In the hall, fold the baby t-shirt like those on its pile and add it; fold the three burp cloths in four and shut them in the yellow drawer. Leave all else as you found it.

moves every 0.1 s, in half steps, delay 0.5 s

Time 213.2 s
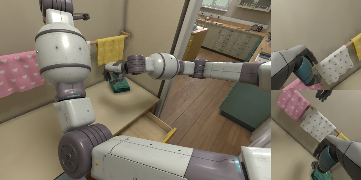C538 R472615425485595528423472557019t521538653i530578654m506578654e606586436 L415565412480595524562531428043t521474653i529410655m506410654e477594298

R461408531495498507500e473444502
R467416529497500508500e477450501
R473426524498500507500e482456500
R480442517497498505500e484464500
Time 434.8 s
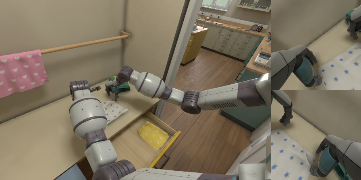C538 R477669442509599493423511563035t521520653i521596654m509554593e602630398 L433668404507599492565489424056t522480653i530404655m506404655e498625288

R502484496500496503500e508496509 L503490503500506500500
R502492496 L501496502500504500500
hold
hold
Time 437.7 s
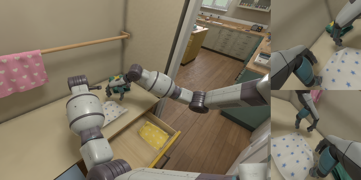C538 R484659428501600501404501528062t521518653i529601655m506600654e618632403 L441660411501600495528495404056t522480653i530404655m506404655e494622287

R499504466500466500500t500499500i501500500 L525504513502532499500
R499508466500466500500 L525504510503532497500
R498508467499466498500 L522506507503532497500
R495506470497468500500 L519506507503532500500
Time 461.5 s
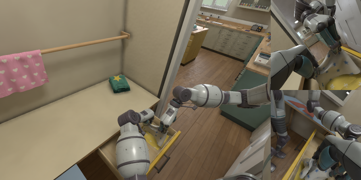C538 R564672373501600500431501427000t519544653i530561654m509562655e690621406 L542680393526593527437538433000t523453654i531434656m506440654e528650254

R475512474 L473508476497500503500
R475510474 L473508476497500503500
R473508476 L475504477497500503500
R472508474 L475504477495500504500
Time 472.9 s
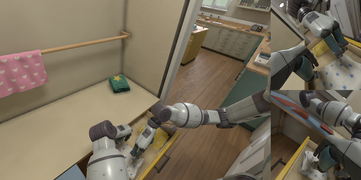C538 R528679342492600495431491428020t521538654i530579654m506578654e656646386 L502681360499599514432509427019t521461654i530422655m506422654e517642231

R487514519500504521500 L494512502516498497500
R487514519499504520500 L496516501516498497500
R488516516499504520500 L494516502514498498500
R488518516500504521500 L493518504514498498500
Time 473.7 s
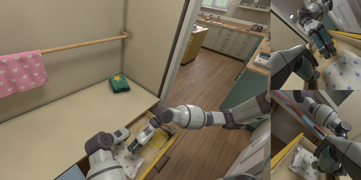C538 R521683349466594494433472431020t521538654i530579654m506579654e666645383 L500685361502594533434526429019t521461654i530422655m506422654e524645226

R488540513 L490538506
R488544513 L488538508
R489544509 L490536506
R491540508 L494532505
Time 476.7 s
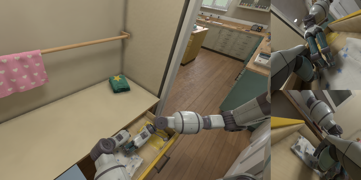C538 R514700356450586495437460433019t521539653i530579654m506579654e666646382 L503701372502591542435533431020t521462653i530422655m506422654e532650235

Rt502494501
hold
hold
R500502500 L502502499t501502500
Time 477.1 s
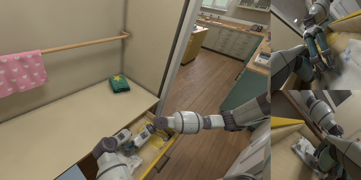C538 R514700356450586495438460433020t521538653i530579654m506579654e666646382 L505701373502591542436533431019t522462653i530422655m506422654e532651236

R500500500 L502500499
R502496499t502494501 L503496500
R504492499 L502490499
R505484496t501496501 L503482497t499500500
R506478495t500500501 L503478497497500500500
R509474492t498504499 L506474498
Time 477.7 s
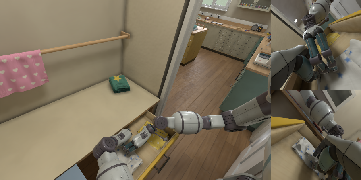C538 R514700356450586495438460433021t522537653i530579654m506579654e666646382 L505701373503591542435533431019t522462653i530422655m506422654e533651236

R512472492500500497500t498505499 L507472496494502500500t499499500
R515468492500500494500t499504499 L510470496493502501500
R516466494502498493500 L510468499490502501500
R520464496502498493500 L513468499490502501500
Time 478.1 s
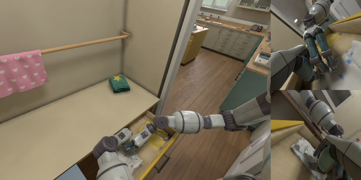C538 R515697356450586494437460433026t523532654i530579654m506579654e667646382 L506699373503591542436533431021t523463653i530422655m506422654e532650235

R521462497502498493500 L511466501490502501500
R524462500501498492500 L510464502490500501500
R524462503499498490500e511492509 L508460506489500499500
R527460506498502489500 L506456510489496499500e489498521
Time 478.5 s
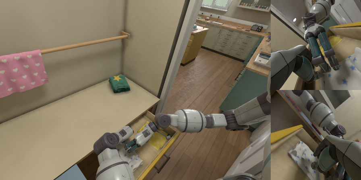C538 R517691354452588495436462433021t522537653i530579654m506579654e669645383 L507692373502593538435530430020t522462653i530422655m506422654e529649234

R528458508498504489500 L503450513489494499500
R530458513497504487500 L503448516489494499500
R531456518497502487500 L500442518490494501500
R533458519497502487500 L499446517489492499500
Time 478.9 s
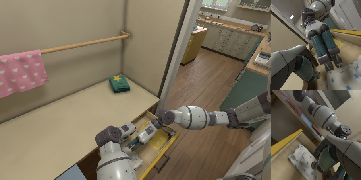C538 R523683354457590496435466432021t522537653i530579654m506579654e672643385 L509685373502595531434524429020t522462653i530422655m506422654e525648236

R531460521497504487500 L496448517489492499500
R527464524496508490500 L492452515492490499500
R521466527496510493500 L489456515493488498500e491496529
R517470528495512494500 L484462512496482498500
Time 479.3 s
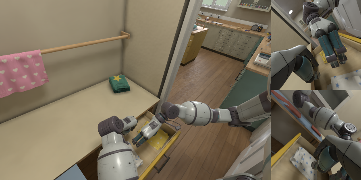C538 R529674356465594495431471434021t522537653i530579654m506579654e675640389 L510674375501597523437519424020t521462653i530422655m506422654e522647242

R511472533496516495500 L478464511499478498500
R504476539497518497500 L468468512500476497500
R501476541496518498500 L464468513500476497500
R497478545496518498500 L459472514500476500500
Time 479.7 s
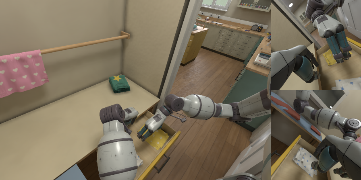C538 R535666361472596495426475438021t522537653i530579654m506579654e678636393 L509663378500599516443513419020t521462653i530422655m506422654e518645248

R494478548497518497500 L457472514500476500500
R488478547497518497500e493504498 L454472514502476499500
R487478546496520498500e489508496 L454472514502476499500
R484478543496520498500e487508498 L454472514502476499500
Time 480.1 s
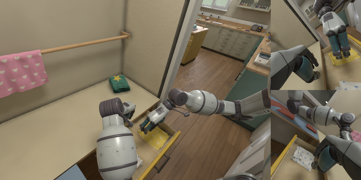C538 R537660368474596495419475447021t522537653i530579654m506579654e681634395 L503655381500599515457513411020t521462653i530422655m506422654e517645251

R483478541496518498500 L454472514502476499500
R479472540497518500500 L452466512503476500500
R479474537497520503500 L454468511504476502500e504500520
R476474537497520503500 L454468511507474502500
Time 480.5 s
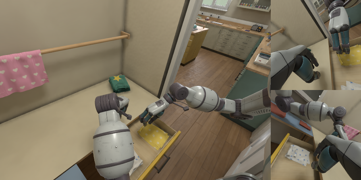C538 R536655378475597495412475460021t522537653i530579654m506579654e680634395 L494649384498599515473514405020t521462653i530422655m506422654e516644255

R475474538497520503500 L452466512507474502500
R472474541497520503500 L448468511507476502500
R469474540497520503500 L448468511507476502500
R466474540497520503500 L447468509507476502500
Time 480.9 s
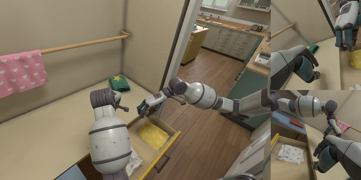C538 R532650387476597495407475473021t522537653i530579654m506579654e676636395 L484643387497599516490515402020t521462653i530422655m506422654e515644259

R468476536497518503500e460516490 L450470509507476502500
R471480531498516501500 L457474508506480500500
R474484525498514501500 L466480506504484502500
R480488520498510501500 L474484504504488502500
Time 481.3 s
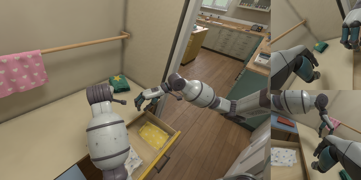C538 R526644395473596496405473488021t522537653i530579654m506579654e670638394 L473636389493598520508520402020t521462653i530422655m506422654e515643264

R485490513498506501500 L481488503503492500500
R492496507501504502500 L489494502501496502500
R498498501
hold
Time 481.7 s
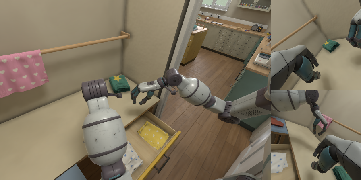C538 R520639403471596498404471501021t522537653i530579654m506579654e662641393 L463630391490597522523524406020t521462653i530422655m506422654e514642268

hold
R494496502t500498500i500502500m500502500 L497494500500498500500t500501500i500499500m500498500
R488492505500502500500t500495500i500506500m500506500 L493492501t500505500i500495500m500495500
R482484507498504501500t500491500i500509500m500509500 L487486503501496502500t500508500i500492500m500491500
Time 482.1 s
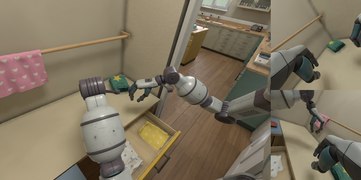C538 R517638405470596498405471505021t522537653i530579654m506579654e660641393 L459628392488596523528526408020t521462653i530422655m506422654e514642269

R478482508498506501500t500490500i500509500m500510500 L484486503501496502500t500511500i500490500m500490500
R472476511498508501500t500493500i500506500 L481480503501494502500
R468474512498508501500 L477476501501494502500m500496500
R464468513501508502500 L473472502501494502500
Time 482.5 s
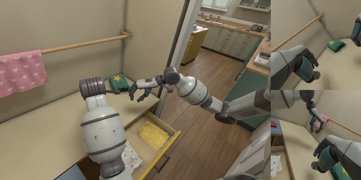C538 R517637405470595499405470505023t522536653i530580654m506580654e658641393 L459627392488596523529526408021t521463653i530421655m506421654e513641269

R459466514500510503500 L470470502501492502500
R452462515500512503500 L467466502503490503500
R449458515500512503500 L463464500503490503500
R445456513500512503500 L460462500503490503500e484484522
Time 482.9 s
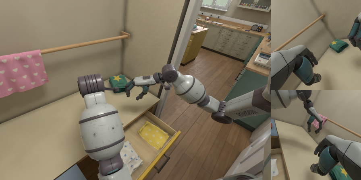C538 R511633407469595499405470510043t521526653i530589654m506590654e651641394 L455623393486596524532527409042t521473653i530411655m506411654e511640271

R444456512500512503500 L459462499503490503500e484484522
R445456511498514504500 L459460499503490503500
R445456511498514504500 L458462497503490503500
R443456507501512504500 L459462496503490503500
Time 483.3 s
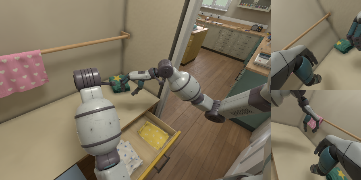C538 R502625411468595501407468518044t521526653i530590654m506591654e638641395 L449616393483595524537529412044t521474653i530410655m506410654e508637275

R443456507501512504500 L458462494503490503500
R444456506500514503500 L458462494503490503500
R446456505500512503500 L459462493503490503500
R443454502501510504500e445466522 L458462492501492504500
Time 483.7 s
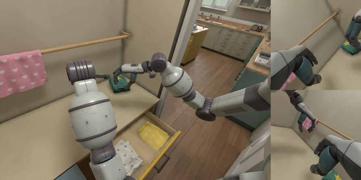C538 R491616414466594503410466527044t521526653i530590654m506591654e623639395 L440608393480595525542531415044t521474653i530410655m506410654e504633279

R440454502501508504500e451458532 L457462490501494504500
R440452502501508504500e448454529 L454460490501494504500
R439452497498508504500e451450532 L453460488501492504500
R437452494498508504500e451446535 L453458485503492503500
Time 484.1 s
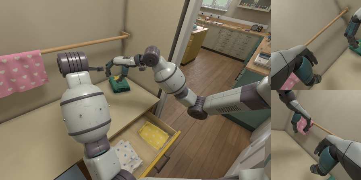C538 R479607415464593506413465535044t521526653i530590654m506591654e608635395 L431600392476594525548533419044t521474653i530410655m506410654e499629281

R437452494501506504500e452440536 L451460484503492503500
R437452491501506504500e451440529 L450460482501494504500
R437450491500508506500e454432535 L452460481501494504500
R437454489498508504500e456426538 L452464481501492504500
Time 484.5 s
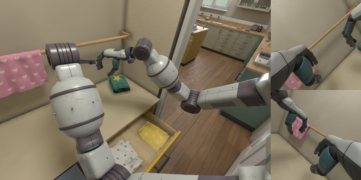C538 R466597416462592508417463541044t521526653i530590654m506591654e597625402 L421592390473593524551535421044t521474653i530410655m506410654e494623283

R438458490500506503500e456432528 L452466481501492504500
R438460487501506504500e456434520 L452466481501494504500
R443466486501506504500e460444509 L456472480503494503500
R467480492500504503500e474468501 L471482485
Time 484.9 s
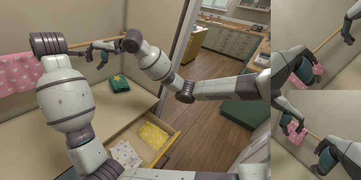C538 R452586414461591510420461545044t521526653i530590654m506591654e586612409 L410583386469592524554537425044t521474653i530410655m506410654e488617284

R489492496
L501500502
hold
hold
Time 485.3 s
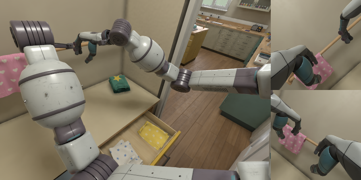C538 R439578412459591512423459549044t521526653i530590654m506591654e577598413 L400576382466591523557539428044t521474653i530410655m506410654e484612284

hold
hold
L499502498
hold
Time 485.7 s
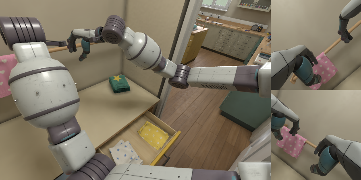C538 R436576411459590512424459550044t521526653i530590654m506591654e576596413 L398575381465591523557540429044t521474653i530410655m506410654e483611284

hold
hold
hold
R476490494500504503500 L482492492498496501500
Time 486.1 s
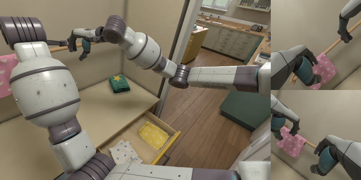C538 R436576411459590512424458550044t521526653i530590654m506591654e576597413 L397575381465591523557540429044t521474653i530410655m506410654e483611284

R453480488500506503500 L463482482500494503500
R439474479 L452478476
R439480476500504500500 L451484471
R439480473 L452484470500498500500
R442478473501504502500 L455480470
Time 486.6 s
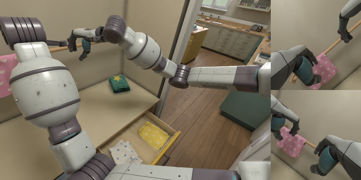C538 R436576412458590512424458551044t521526653i530590654m506591654e574596412 L397575381465591523558540429044t521474653i530410655m506410654e483611284

R445478474e451462471 L458480473500498500500
R445484474500502500500e456460474 L458484473500498500500
R446486478500502500500e463454482 L458490476500498500500
R450488482501504502500e469446492 L460488482501498502500
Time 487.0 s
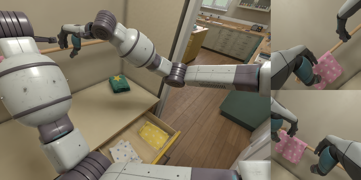C538 R423571408458590513426458553044t521526653i530590654m506591654e563590405 L387571376464591522559540430044t521474653i530410655m506410654e478606282

R458492492e479444500 L465492488501498502500
R464496502500502500500e483448505 L471498494500498500500
R468496509e487450506 L472498501
R470500511e490452506 L471502507
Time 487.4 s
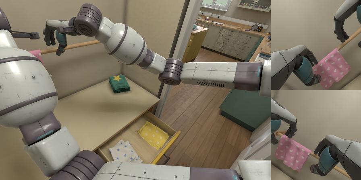C538 R411567402459590514427458555044t521526653i530590654m506591654e553581400 L378568370464591521560540431044t521474653i530410655m506410654e474601280

R471502512e492454507 L471502509
R471502512e493456504 L471502512
R475506514e492466499 L474506512
R478504514e490472495 L475506514
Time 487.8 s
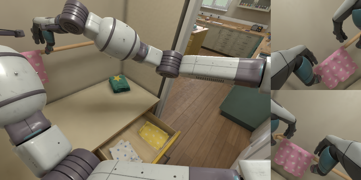C538 R402566401459590515429458556044t521526653i530590654m506591654e549569400 L371566367463591521561540432044t521474653i530410655m506410654e472597280

R479506513e492476494 L476504513
R481506511e493478495 L479506513
R485508513e495482497 L484508512
R488504511e496484498 L486506512
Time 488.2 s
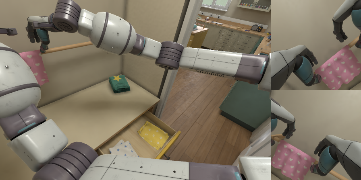C538 R396567403459590515428458556044t521526653i530590654m506591654e546560400 L365567370464591521561540432044t521474653i530410655m506410654e471593283

R491502508e497484500 L489502509
R494504505e500484500 L492506507
R494508505e500486500 L495510504
R493510504e500488500 L494512502
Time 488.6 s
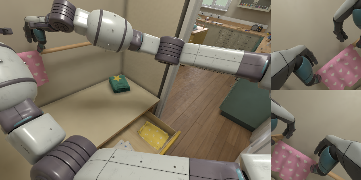C538 R392568406459590515428458556044t521526653i530590654m506591654e545555399 L360568372464591521561540432044t521474653i530410655m506410654e470590285

R491522502e499488498 L493522504
R488526505e497484497 L488526505
R486524505e495480494 L487524506
R488526505e493482492 L487528506
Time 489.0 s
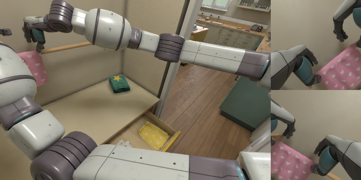C538 R390569408459590515428458556044t521526653i530590654m506591654e544552399 L358569374463591521561540432044t521474653i530410655m506410654e470589286

R489530502e492484491 L490532506
R488524505e494484490 L490526506
R491518505e494486490 L491520505
R493516504e495492491 L493516504
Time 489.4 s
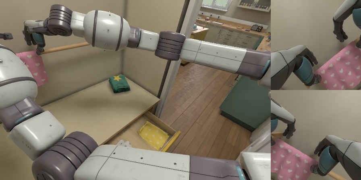C538 R387573409459590515428458556044t521526653i530590654m506591654e543548398 L356574375463591521561540432044t521474653i530410655m506410654e470590287

Re496496495
hold
hold
hold
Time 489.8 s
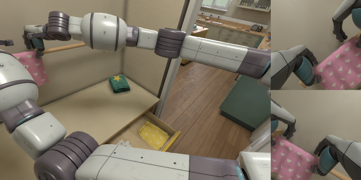C538 R385579409459590515428458556044t521526653i530590654m506591654e541545396 L354580376463591521561540432044t521474653i530410655m506410654e471590287

hold
hold
Rt500505500i500497500m500497500 Lt500495500i500505500m500503500
Rt500507500i500496500m500496500 Lt500494500i500506500m500505500
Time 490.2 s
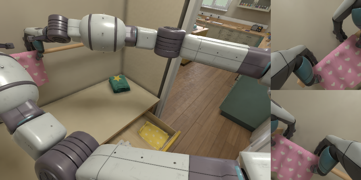C538 R384581410459590515428458556044t521526653i530590654m506591654e541544395 L353581377463591521561540432044t521474653i530410655m506410654e471590287

Ri500496500m500496500 Lt500494500i500506500
Rt500505500i500496500m500496500 Lt500495500i500506500m500505500
Rt500504500i500496500m500496500 Lt500496500i500506500m500505500
Rt500504500i500496500m500496500 Lt500496500i500507499m500505500
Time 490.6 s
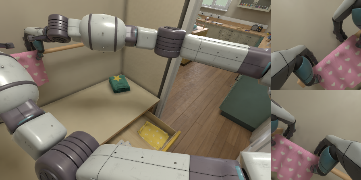C538 R384581410459590515428458556044t521526653i530590654m506591654e541545395 L353581377463591521561540432044t521474653i530410655m506410654e471590287

Rt500504500i500496500m500496500 L500502500t500496500i500509499m500505500
Rt500504500i500496500m500496500 Lt500496500i500503499m500505500
Rt500504500i500495500m500496500 Lt500496500i500503499m500505500
Rt500505500i500495500m500496500 Lt500496500m500506500
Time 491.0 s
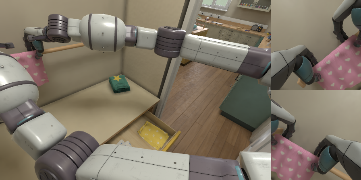C538 R384581410459590515428458556031t522533653i530585654m506585654e541545395 L353581377463591521561540432030t522467653i530417655m506416654e471590287

R500500500t500506499i500494499m500495500 Lt500496500m500501499
Rt500502499i500498499 Lt500495500
Rt500504499i500497499m500499499 Lt500494500
Rt500508498i500494499m500498499
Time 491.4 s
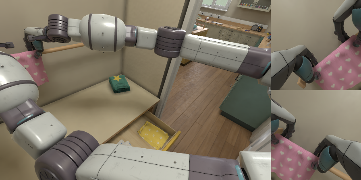C538 R384581410459590515428458556023t522537654i530581655m506580654e541545395 L353581377463591521561541432022t522462653i530419656m506421655e471590288

Rt500512497i500491498m500496498 Lt500496499i500505499
Rt501514496i500490497 Lt500492497i500509498m501505499
Lt501488496i500511497m501506498
Lt501487496i500512497
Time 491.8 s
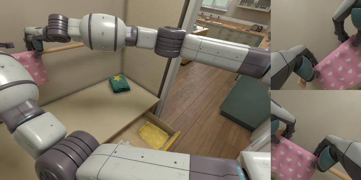C538 R384580410459590515428458556022t522537654i530580655m506579655e541545395 L353581377463591521561541432020t522460654i530418655m505420655e471590287

Lm500506498
hold
hold
hold
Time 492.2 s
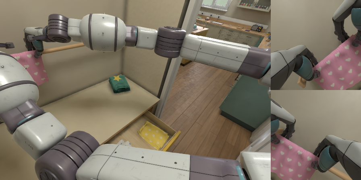C538 R384580410459590515428458556021t522538654i530580655m506580655e541545395 L353581377463591521561541432020t522459654i530418655m506420655e471590287

hold
hold
R500498500 L502500499
R502496499 L502498499
